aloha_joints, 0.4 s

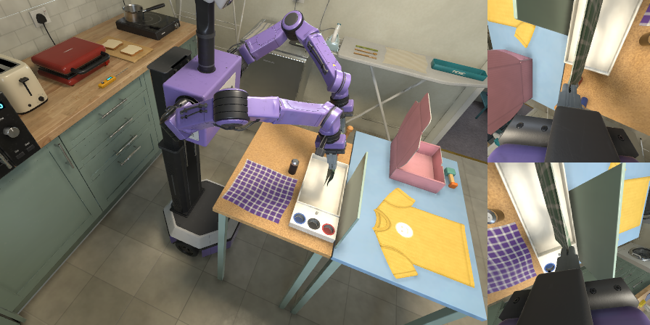R joints 134 16 46 87 -45 -66 -19, 610 -91 214, 38 1 -92, 92 1 38, 2. L joints 133 24 48 90 -49 -69 -17, 608 130 216, 38 0 -93, -93 -1 -38, 2. Torso joints 746. Base. Camera 504 -837 923, -20 64 -74, 92 38 8
[2.323, 0.424, 0.841, 1.574, -0.854, -1.213, -0.305, 0.02, 2.342, 0.287, 0.801, 1.519, -0.777, -1.148, -0.325, 0.02, 0.746, 0.000, 0.000, 0.000]

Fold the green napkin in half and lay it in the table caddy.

[2.154, 0.244, 0.825, 1.335, -1.000, -1.042, -0.324, 0.06, 2.205, 0.294, 0.738, 1.379, -0.958, -0.965, -0.426, 0.00, 0.747, 0.000, 0.000, 0.000]
